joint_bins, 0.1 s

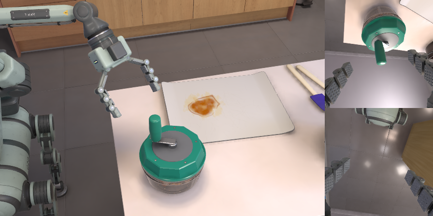R joints 150 12 -105 77 147 -103 64, 406 23 232, 0 0 -100, 0 100 0, 116. L joints 153 -13 99 97 59 64 127, 437 576 228, 53 36 -77, -56 83 0, 116. Torso joints 237. Camera 1086 521 831, -71 13 -69, 20 98 -3

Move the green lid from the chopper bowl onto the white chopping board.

128 128 128 128 128 128 128 255 127 130 131 129 129 124 127 255 128
